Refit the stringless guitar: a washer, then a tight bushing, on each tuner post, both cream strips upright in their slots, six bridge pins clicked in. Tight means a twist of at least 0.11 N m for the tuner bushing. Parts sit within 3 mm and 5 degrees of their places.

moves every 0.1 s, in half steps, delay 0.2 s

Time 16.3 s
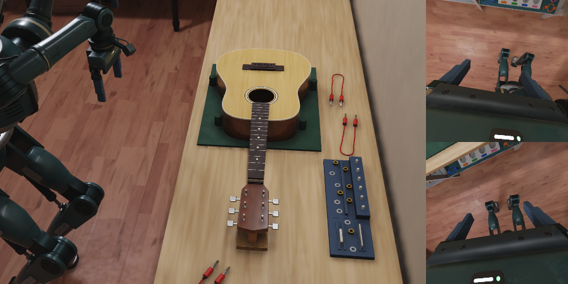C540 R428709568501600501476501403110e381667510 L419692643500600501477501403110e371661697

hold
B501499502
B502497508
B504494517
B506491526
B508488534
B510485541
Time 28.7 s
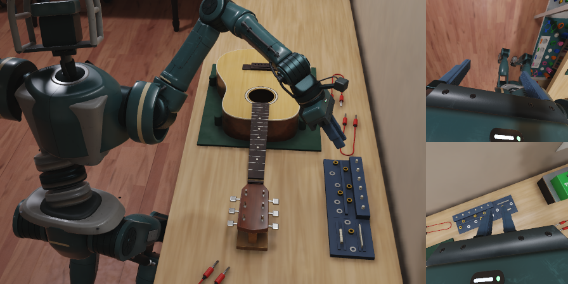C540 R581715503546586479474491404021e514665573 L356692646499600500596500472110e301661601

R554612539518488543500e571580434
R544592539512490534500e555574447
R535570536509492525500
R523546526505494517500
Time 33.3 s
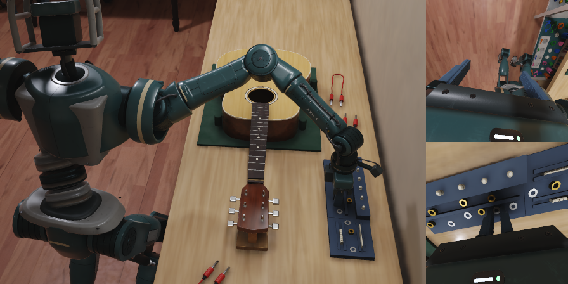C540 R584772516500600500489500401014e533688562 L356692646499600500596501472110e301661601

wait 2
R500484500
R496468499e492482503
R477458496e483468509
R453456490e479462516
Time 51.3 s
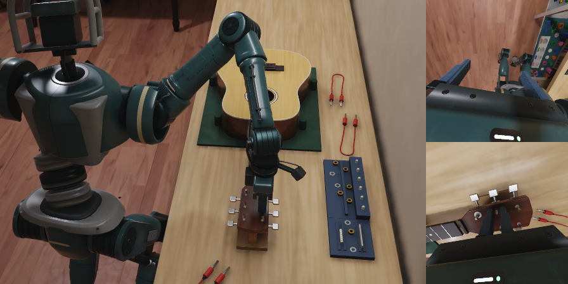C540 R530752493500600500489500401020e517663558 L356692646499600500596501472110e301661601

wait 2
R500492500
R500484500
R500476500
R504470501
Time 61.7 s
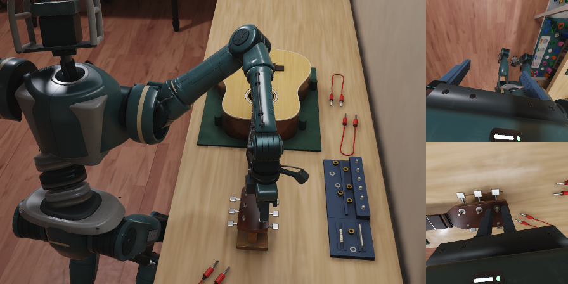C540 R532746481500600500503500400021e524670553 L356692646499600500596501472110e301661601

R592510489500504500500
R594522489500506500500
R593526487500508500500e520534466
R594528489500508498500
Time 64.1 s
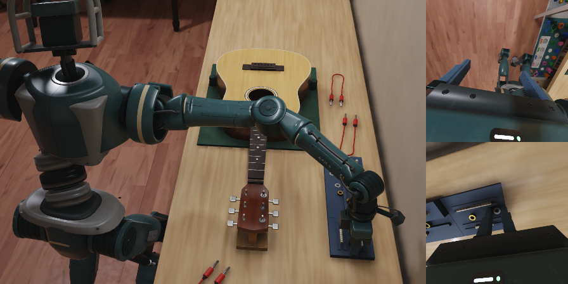C540 R587772474500600500489500401021e536707529 L356692646499600500596501472110e301661601

hold
hold
hold
R500502500
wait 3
R500502500
hold
hold
R500502500500500500497
hold
hold
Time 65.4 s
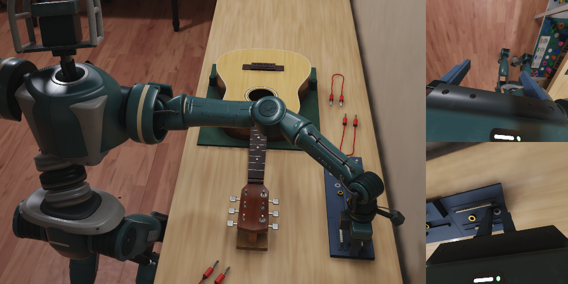C540 R587773474500600500489500401019e536707529 L356692646499600500596501472110e301661601

R500502498500500500497
hold
R500502498500500500497
hold
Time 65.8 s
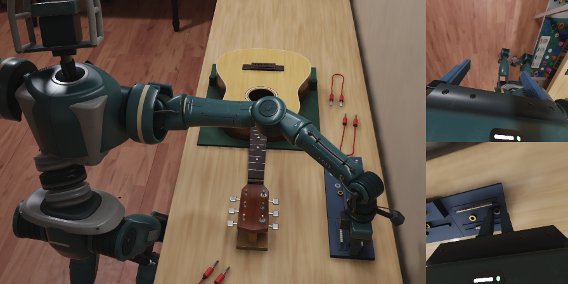C540 R587773474500600500489500401015e536707529 L356692646499600500596501472110e301661601

hold
R500502500500500500496
R500502500500500500509
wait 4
R500486500
R496468501
R477452510
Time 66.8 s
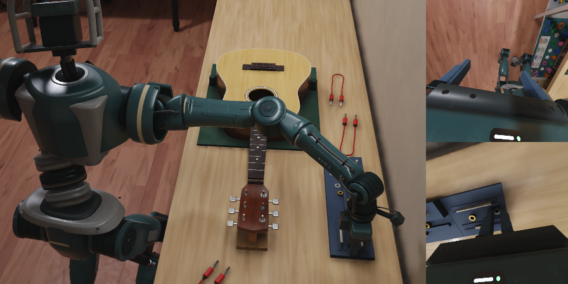C540 R587772474500600500489500401015e536707529 L356692646499600500596501472110e301661601

R453444521
R433442533
R419444537e483420574
R414446540e477426571
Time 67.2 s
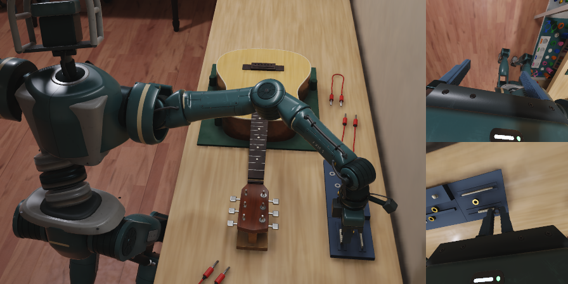C540 R578760478501600500489500401015e536694540 L356692646499600500596501472110e301661601

R412448541e472438568
R410452541e470448567
R410454541e467452563
R408456541e464456560
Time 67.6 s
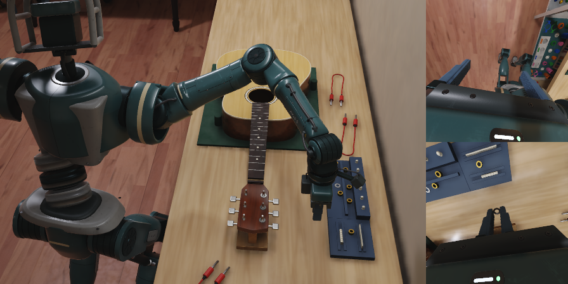C540 R559749487501600500489500401015e530680555 L356692646499600500596501472110e301661601

R406460542
R404466542
R404474542
R408490539
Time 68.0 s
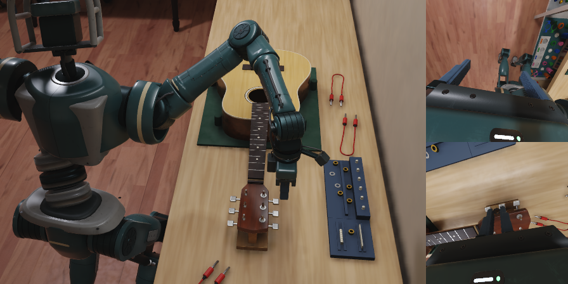C540 R538740496501600500489500401015e522671568 L356692646499600500596501472110e301661601

R417506536
R446522524
R472528511
R489518504
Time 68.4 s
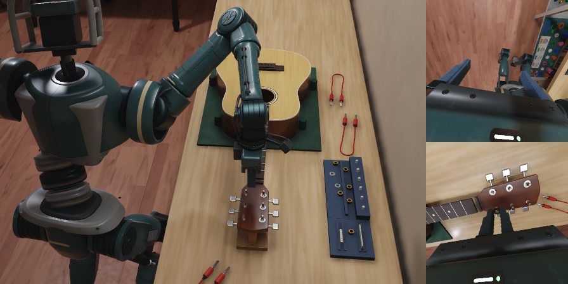C540 R521741504501600500489500401015e516669577 L356692646499600500596501472110e301661601

R496506501
hold
hold
R500510500
R500520500
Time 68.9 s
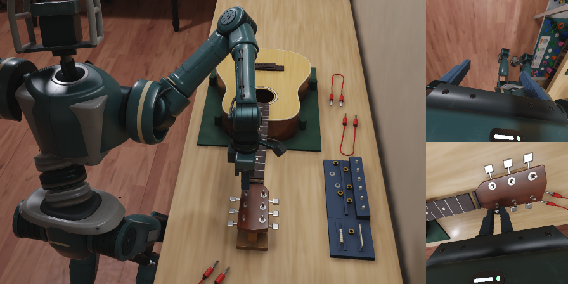C540 R520744504500600500489500401015e516669577 L356692646499600500596501472110e301661601

R500522500
R502518500
R500514500
R500512498
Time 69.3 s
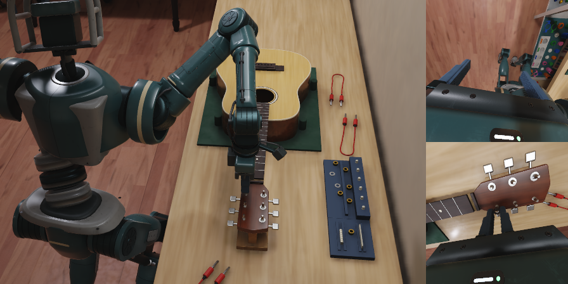C540 R520747504500600500489500401015e517670576 L356692646499600500596501472110e301661601

R500512500
R500510500
R500508500
R500508500e499496496
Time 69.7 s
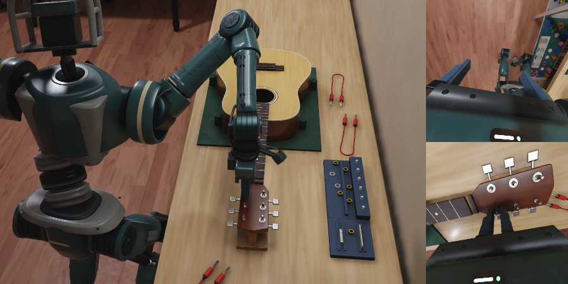C540 R520750504500600500489500401015e518670575 L356692646499600500596501472110e301661601

R500506500e497496496
R500504500e500498498
hold
R500502500
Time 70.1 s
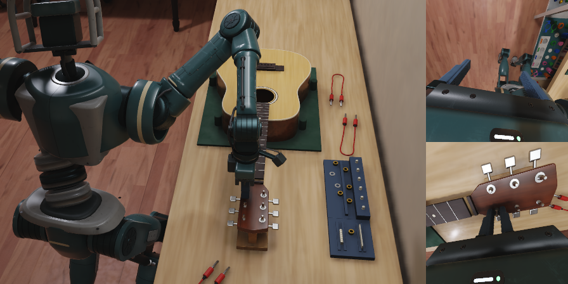C540 R520752504500600500489500401015e518670574 L356692646499600500596501472110e301661601

hold
hold
hold
R500500500500500500510
R500500500500500500506
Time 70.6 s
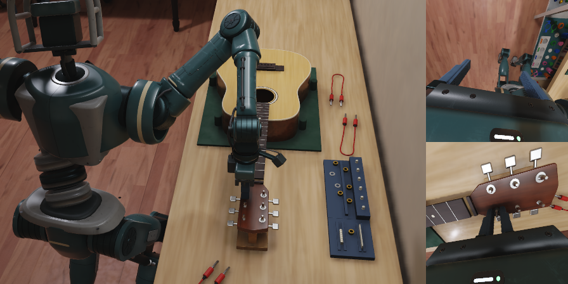C540 R520752504500600500489500401015e518670574 L356692646499600500596501472110e301661601

hold
hold
hold
hold
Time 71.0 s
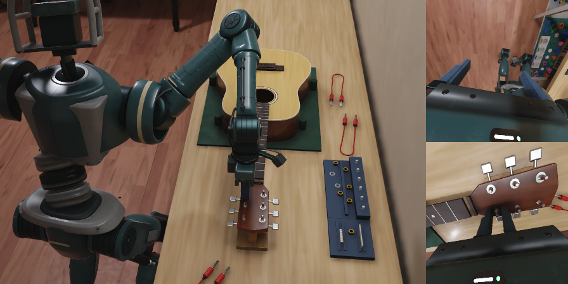C540 R520752504500600500489500401021e518670574 L356692646499600500596501472110e301661601

R500492500
R500484500
R500476500
R504470501
R522460508
